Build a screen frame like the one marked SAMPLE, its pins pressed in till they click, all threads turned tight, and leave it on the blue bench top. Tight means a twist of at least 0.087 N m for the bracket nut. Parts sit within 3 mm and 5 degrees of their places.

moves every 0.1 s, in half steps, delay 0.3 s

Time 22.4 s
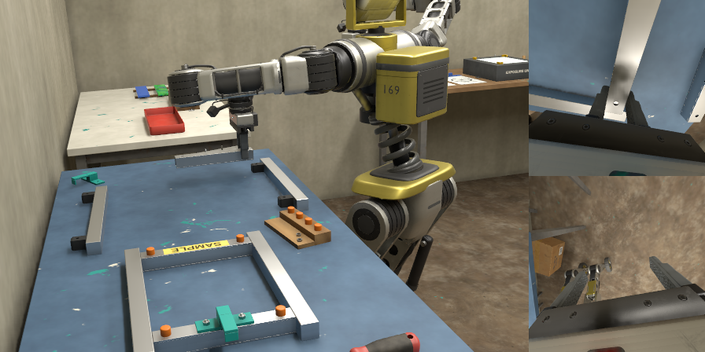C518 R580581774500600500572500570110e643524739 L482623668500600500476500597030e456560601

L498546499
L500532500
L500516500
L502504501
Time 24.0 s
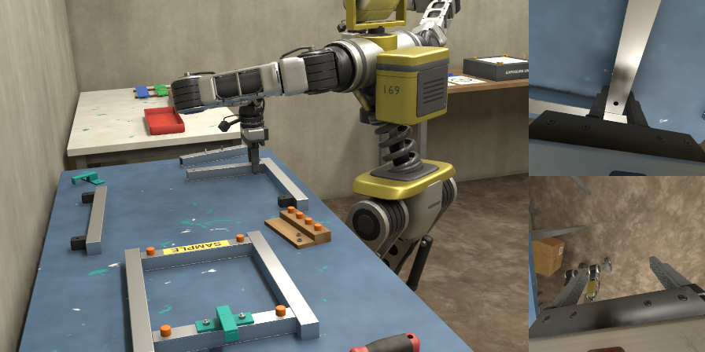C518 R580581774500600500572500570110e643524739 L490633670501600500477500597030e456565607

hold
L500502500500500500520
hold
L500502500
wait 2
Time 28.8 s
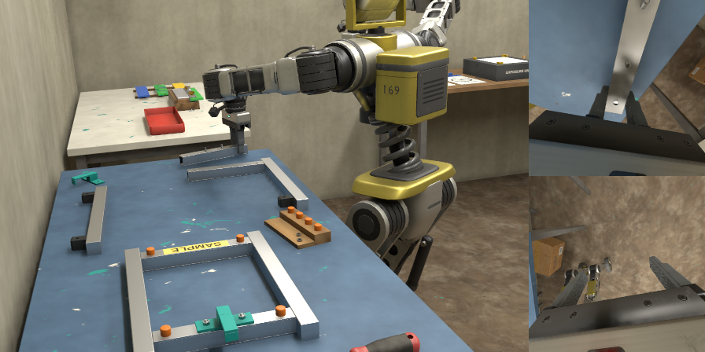C518 R580581774500600500572500570110e643524739 L477629717501600501452500588030e471564646

L500436500
L500460500
L501482498
hold
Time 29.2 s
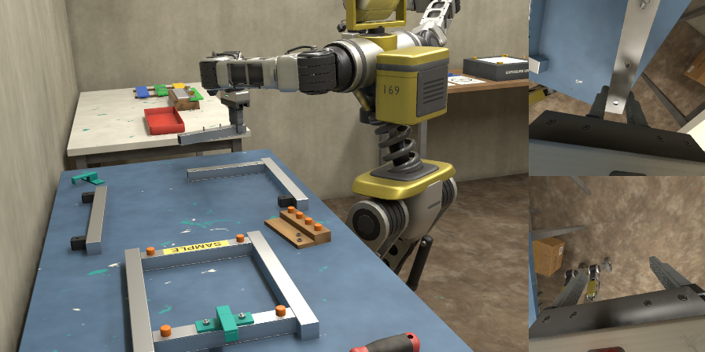C518 R580581774500600500572500570110e643524739 L477611717500600501452500588030e470556645

hold
hold
B496500504
B485500515
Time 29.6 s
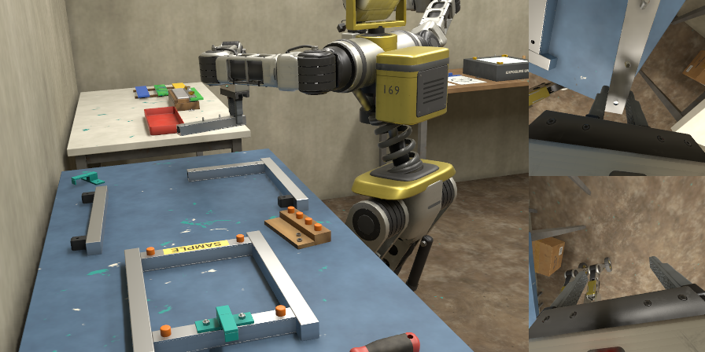C518 R580581774500600500572500570110e643524739 L477608717501600501452500588030e470555645

L501498498499500502500 B470499529
R501496496 B456498542
L501496496 B446498551
R499500497 L499496497 B443498555
L499498497 B446497553
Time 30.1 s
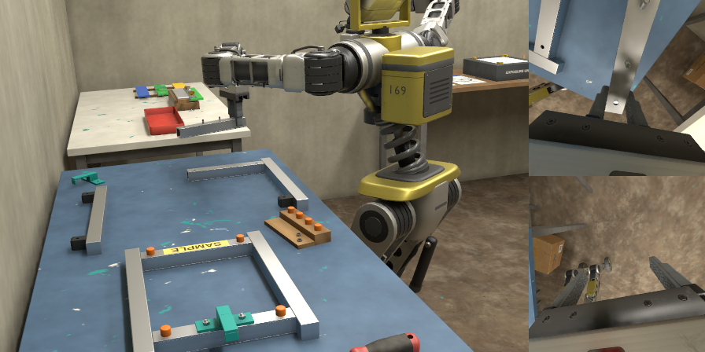C518 R577581768500600500567500574110e642524736 L478608706501600500447500585030e477555629

B454497546
B466498534
R501502504 B481500519
L499500504
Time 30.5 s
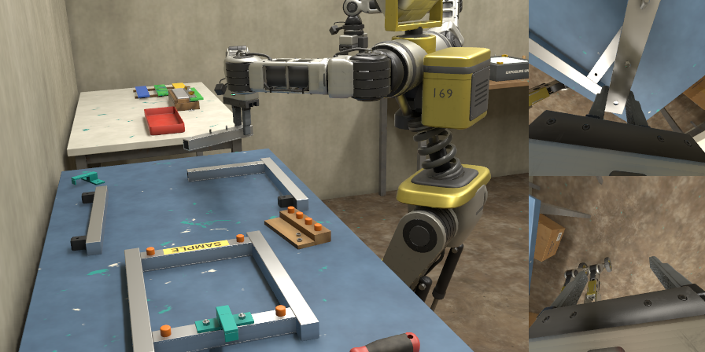C518 R574581752500600500556500583110e642524730 L484608676500600501436500577030e491555604

R501502504
hold
hold
hold
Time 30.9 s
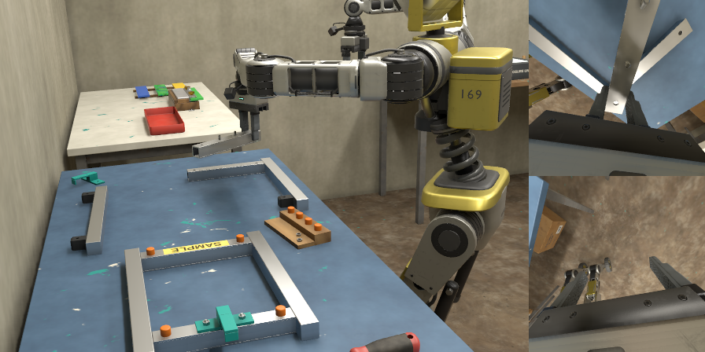C518 R573581745500600500551500586110e643524728 L488608663500600501431500572030e500555592

hold
hold
L503500484499504502500
L506502462499508502500
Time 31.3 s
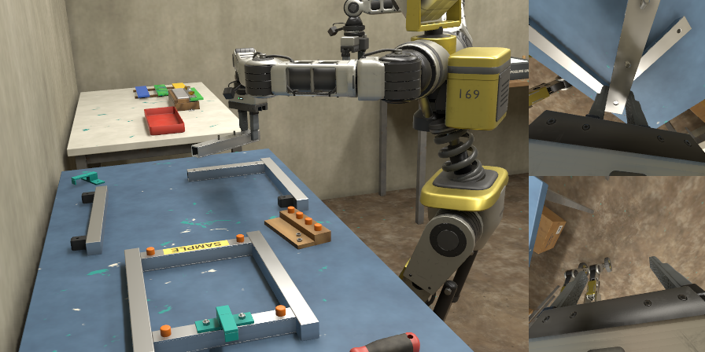C518 R573581746500600500551500586110e643524728 L488608664500600500431500572030e500554593

L511508428500516500500
L518512399498522499500
L520512378498526499500
L523512371498528499500
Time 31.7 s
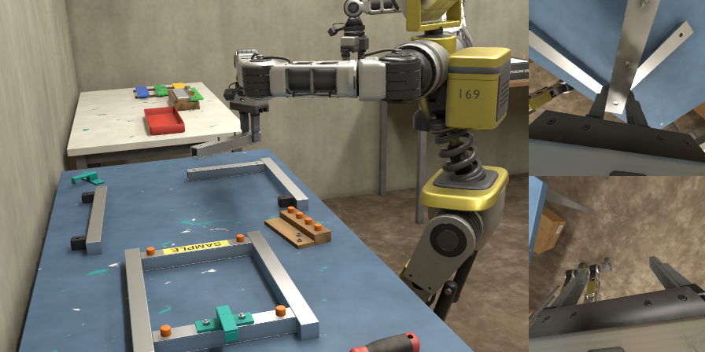C518 R573581746500600500551500586110e643524728 L489608659499600501434499575030e499555588

L523514369498530499500
L523514369498530499500
L521514368498530499500
L523516371497528501500
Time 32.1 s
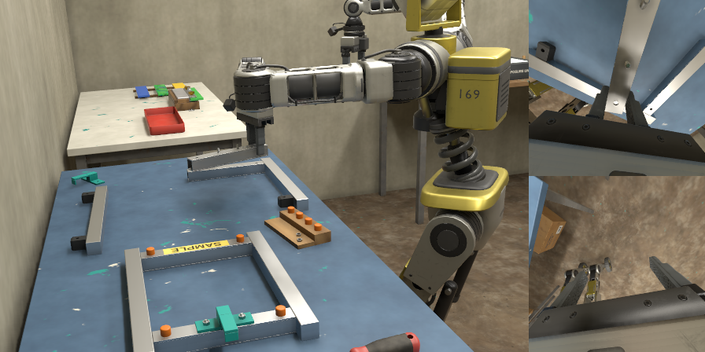C518 R573581746500600500551500586110e643524728 L494611633500600501450499586030e495556564

L520520385497524501500
L515526406498520499500
L510534442498514499500
L504536476
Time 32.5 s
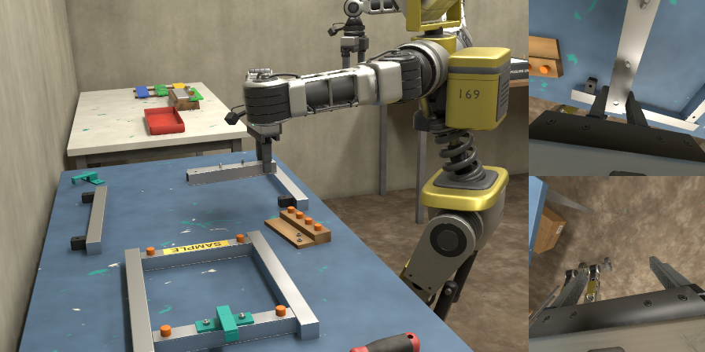C518 R573581745500600500551500586110e643524728 L499615603500600501471499596030e504558531

L500522494
hold
L500500500
hold
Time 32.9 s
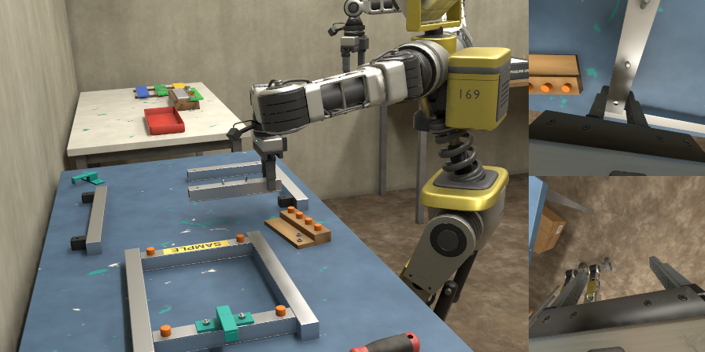C518 R573581746500600500551500586110e643524728 L500622595501600500477500597030e508559524

hold
hold
hold
hold
hold
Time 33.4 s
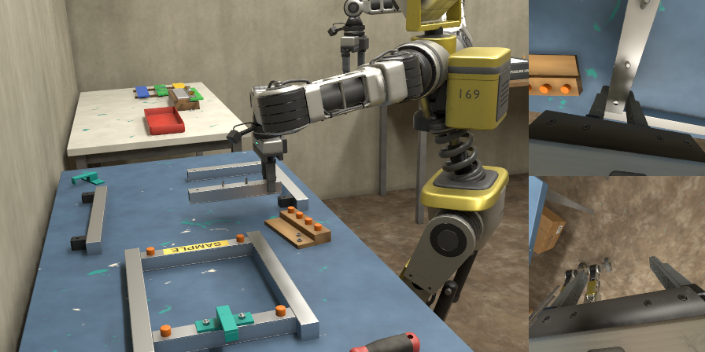C518 R573581746500600500551500586110e643524728 L500622595501600500477500597030e508559524

L497496501
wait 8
L490508499
L482518496
L486536498501500503500
L494548500
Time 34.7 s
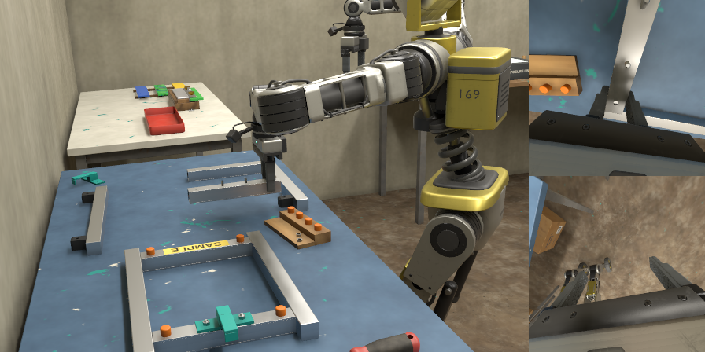C518 R573581746500600500551500586110e643524728 L500622595500600500477500597030e508559524

L498544499499500502500
L500532500
L500516500
hold
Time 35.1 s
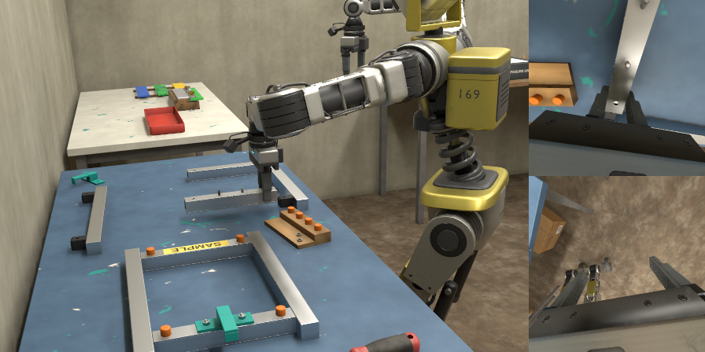C518 R573581746500600500551500586110e643524728 L498630595500600501477499597030e508562525

L508504501
L516504503
L523504505e497496503
L530504505
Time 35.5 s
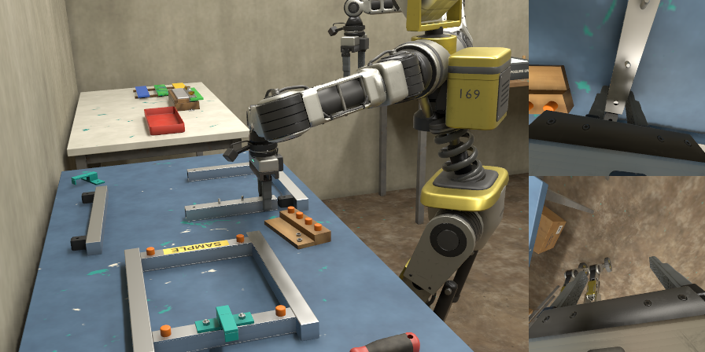C518 R573581746500600500551500586110e643524728 L497633595500600500477500597030e508563525

L534504507
L537504508
L532504506
L522504505
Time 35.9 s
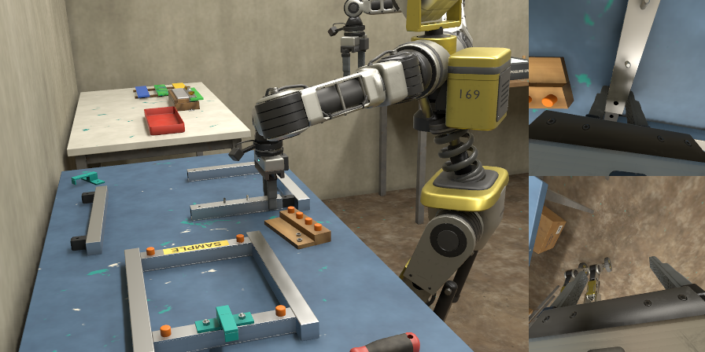C518 R573581746500600500551500586110e643525728 L501633596500600500477500597030e508562526

L512504502
hold
hold
hold
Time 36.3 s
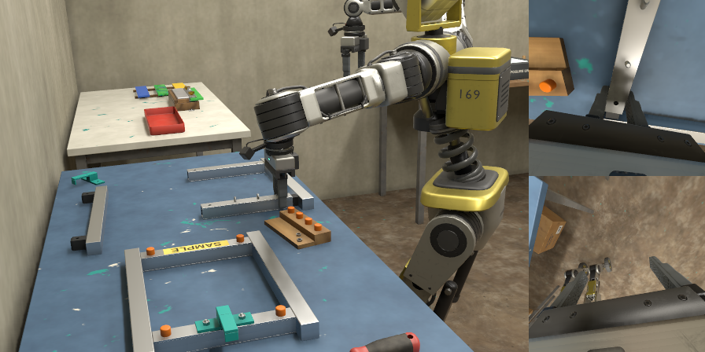C518 R573581746500600500551500586110e643525728 L507633597500600500477500597030e507563527

hold
L503504499501500498520
hold
hold
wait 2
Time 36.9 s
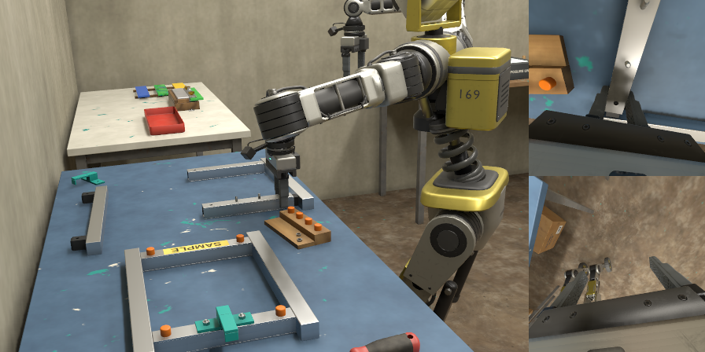C518 R573581746500600500551500586110e643525728 L508633597500600500477500597044e507563527

hold
L500490500
L500474500
L500450500
L500430500
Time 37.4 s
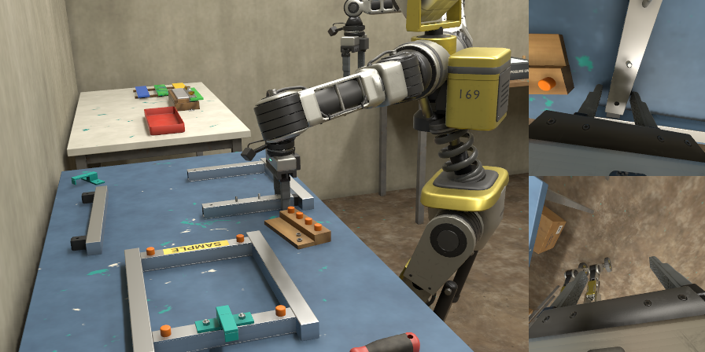C518 R573581746500600500551500586110e643525728 L508633597500600501477500597050e507563526

L500420500
L502424501
L500442500
L500464500
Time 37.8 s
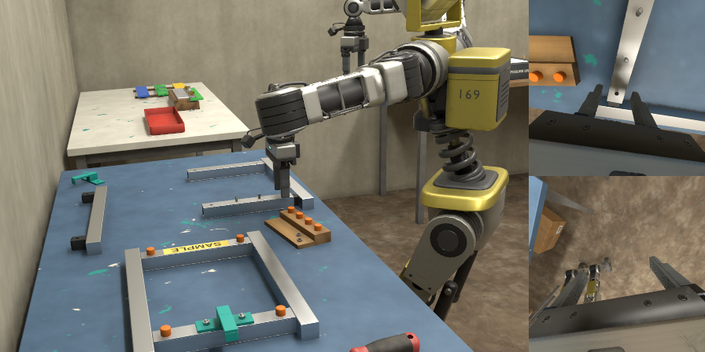C518 R573581746500600500551500586110e643525728 L508622597500600501477499597050e508559525

L500484500
L500496500
hold
hold
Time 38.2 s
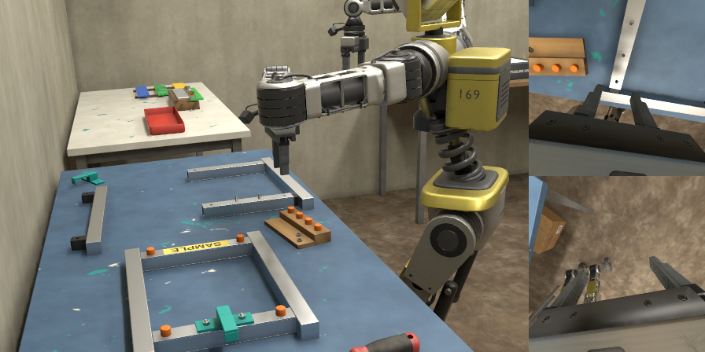C518 R573581746500600500551500586110e643525728 L508611597500600501477499597050e508556525

hold
B501500499
B509500492
B522500478
B538499464
R499504504 L496502505 B550498452
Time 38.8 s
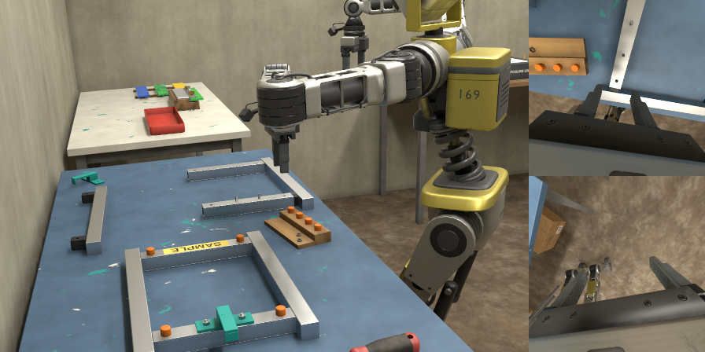C518 R573581746500600500551500586110e643525728 L508610598500600501477499597050e506556526

B556497446
B557497444
R502500501 B554497447
B545498455
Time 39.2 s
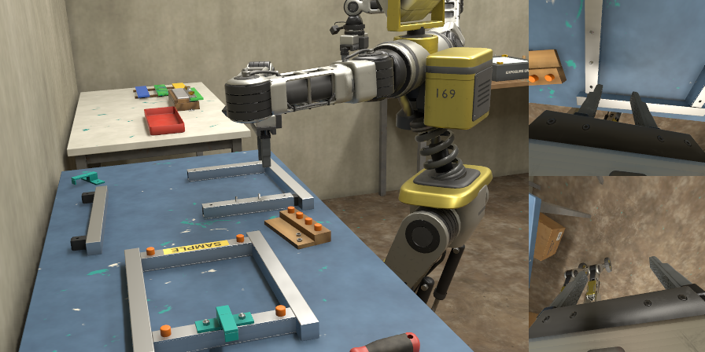C518 R575581758500600500561500580110e643525733 L493611619500600501489499599050e480556551

B532499468
R501498496 B517499483
R499496496 L502498494
hold
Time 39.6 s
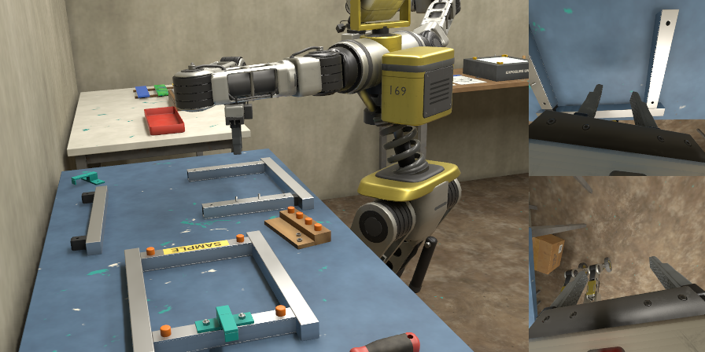C518 R579581773500600500571500571110e643525738 L479611646501600500502500600050e461556576

hold
hold
R499502502
hold
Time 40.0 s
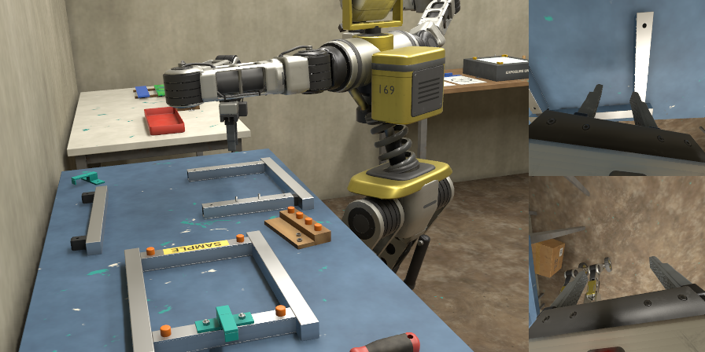C518 R581581776500600500573500569110e643525739 L477610651500600500505500600050e457556582

hold
L496500494500492500500
L490500486500480500500
L481502475500462500500
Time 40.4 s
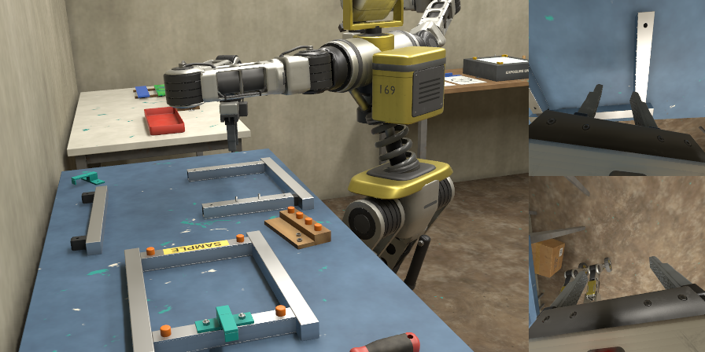C518 R581581776500600500573500569110e643525739 L477611651500600500505499600050e457556582

L472502462500444500500
L460502447500424500500
L453502437500408500500
L447502430498398499500
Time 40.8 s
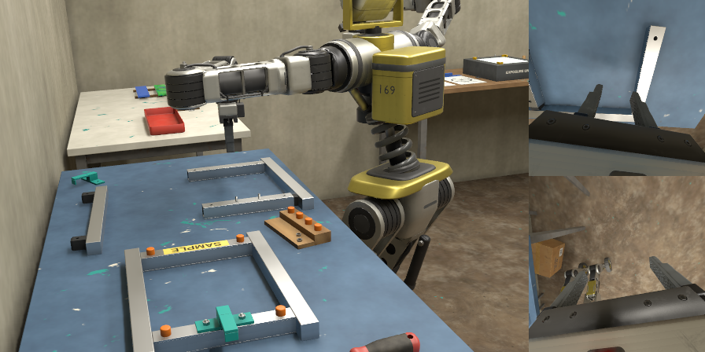C518 R581581776500600500573500569110e643525739 L473611646500600501479499598050e459556575

L445502430498394499500
L445502430500392500500
L445502428500392500500
L444502427500392500500
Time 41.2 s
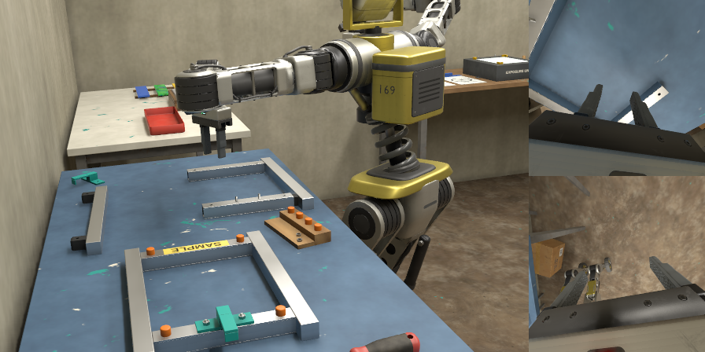C518 R581581776500600500573500569110e643525739 L462611632500600500419500559050e467555560

L444504427498392499500
Re500500500 L445504428498392499500e536500465
L445502428500394500500
L445502430500394500500
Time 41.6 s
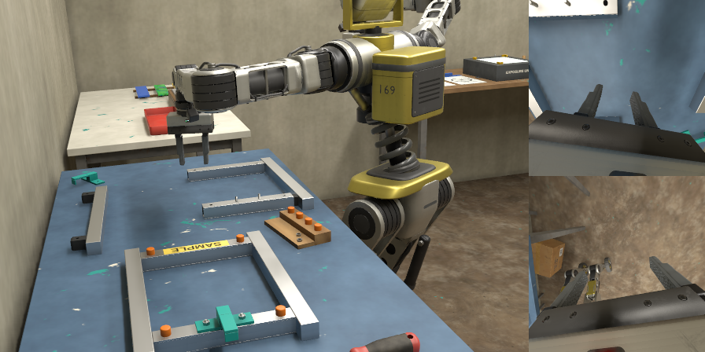C518 R581581776500600500573500569110e643525739 L452612618500600501400501492050e475553551

L445502428498392499500
L445502428498392499500
L445502428498392499500e512504489
L445502428500392500500
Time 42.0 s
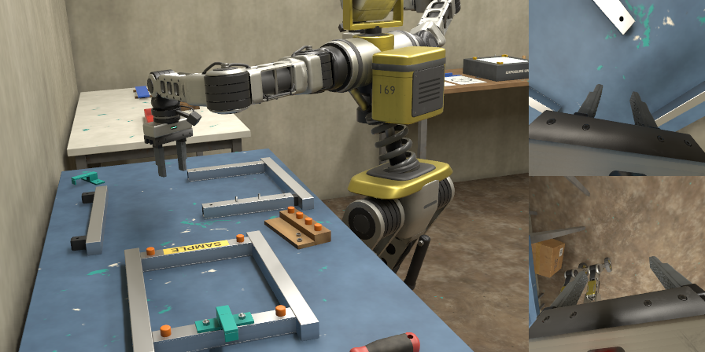C518 R581581776500600500573500569110e643525739 L439612601501600501444501417050e483552544

L444502427499392502500
L445504428498394499500
L445502430498394499500
L445502430498392499500
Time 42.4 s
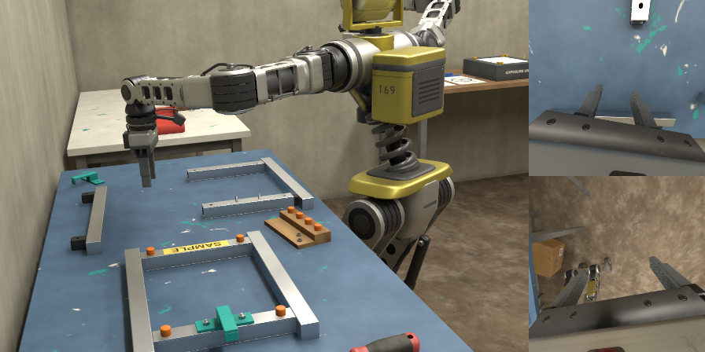C518 R581581776500600500573500569110e643525739 L427613585501600501521501402050e485552543

L445502430498392499500e482508511
L447504430498396499500
L448502433497402501500
L458502442497416501500
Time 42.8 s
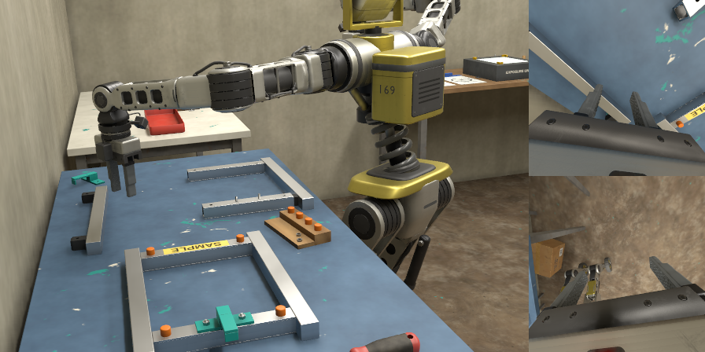C518 R581581776500600500573500569110e643525739 L415613570501600501584499446050e482553545

L466502455499432502500
L476502471500454500500
L485500482500472500500
L494500492
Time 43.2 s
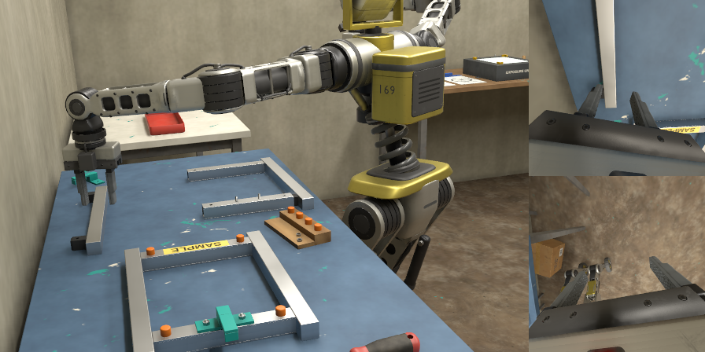C518 R581581776500600500573500569110e643525739 L407614558501600501600499501050e478553548

hold
hold
hold
hold
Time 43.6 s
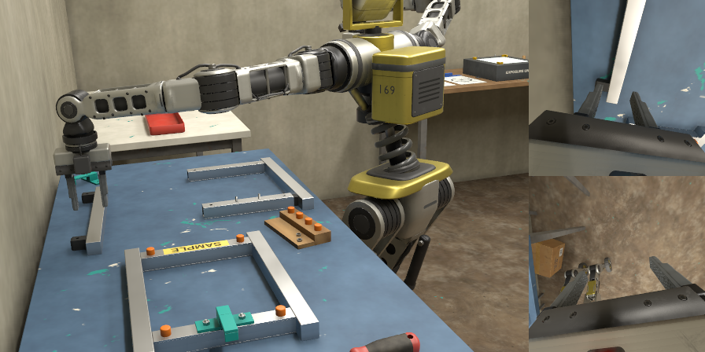C518 R581581776500600500573500569110e643525739 L404614555500600501598499519050e476553550

L498500499500498500500
L499500502
L497504516
L493510534
L488522563
L484532589
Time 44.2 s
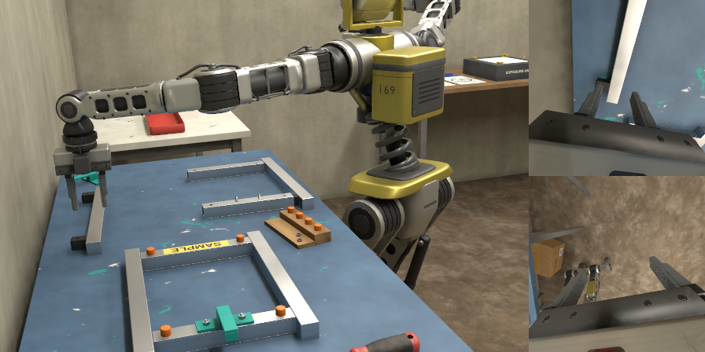C518 R581581776500600500573500569110e643525739 L404614555500600501598499520050e476554551

L482538603
L482540603
L484546581
L491550554
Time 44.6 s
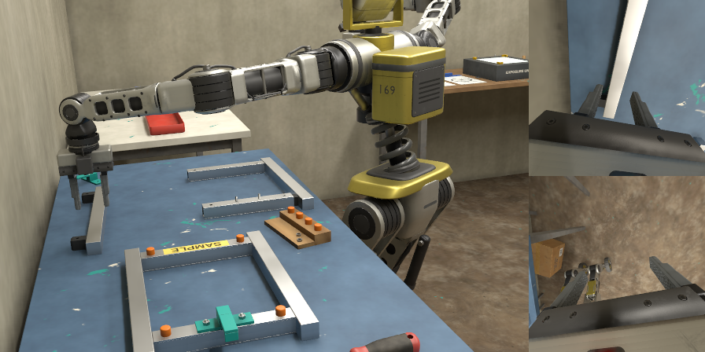C518 R581581776500600500573500569110e643525739 L402618567500600501598499520050e472554554

L495546528499500502500
L498538514
L499522504
L500508500500500500460
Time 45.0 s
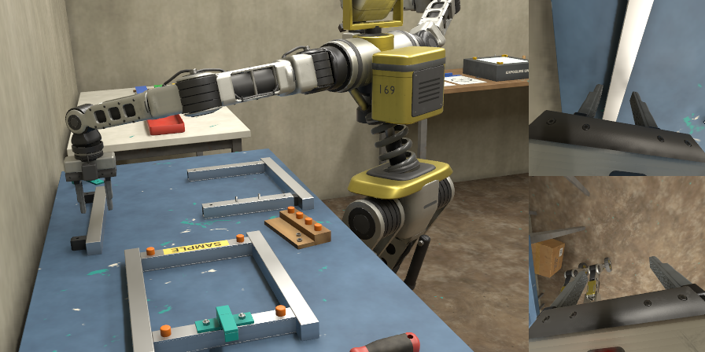C518 R581581776500600500573500569110e643525739 L399629586501600501598499520050e465558564

L500500500500500500460
L500498500500500500465
hold
hold
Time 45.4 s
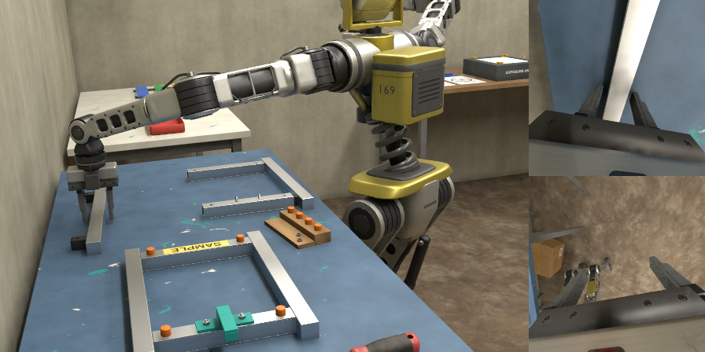C518 R581581776500600500573500569110e643525739 L398633587500600500598500520035e464559565

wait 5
L501498498
hold
hold
hold
L502480501
L502460501500502500500
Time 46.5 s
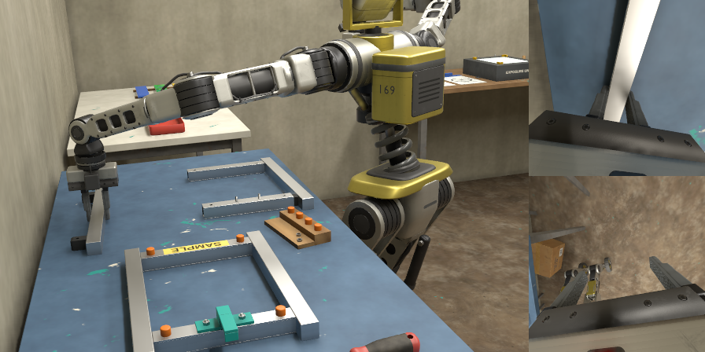C518 R581581776500600500573500569110e643525739 L398633586500600500598500520030e464559565

L504432508500510500500
L508416515500522500500
L514430530500542500500
L522458543500558500500
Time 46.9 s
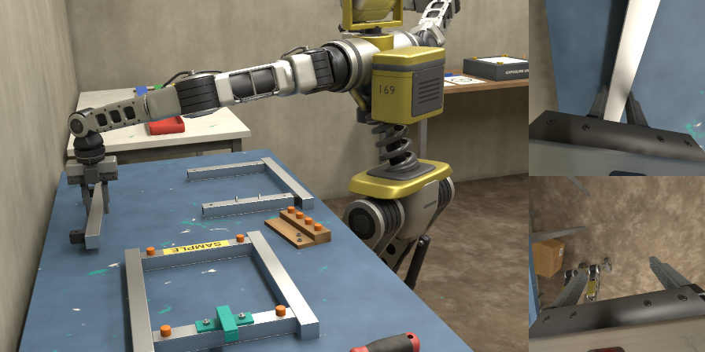C518 R581581776500600500573500569110e643525739 L399628586500600500598500518030e465558564

L526482550500568500500
L525492552500572500500
L527498553501572498500
L527498553501572498500
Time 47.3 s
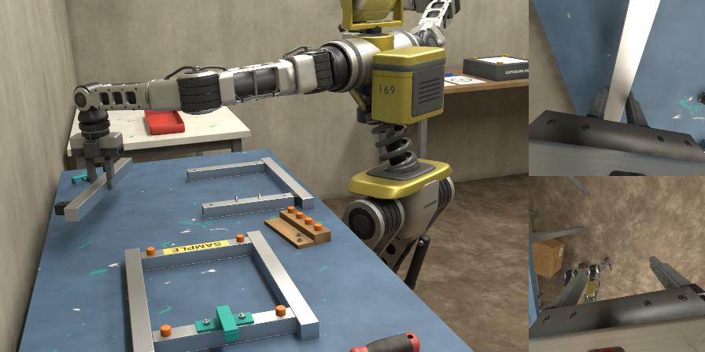C518 R581581776500600500573500569110e643525739 L403615595500600500597500477030e467556561

L527498553502572501500
L527498553502572501500e494496506
L527498553500572500500e490496511
L527498553500572500500e489498515
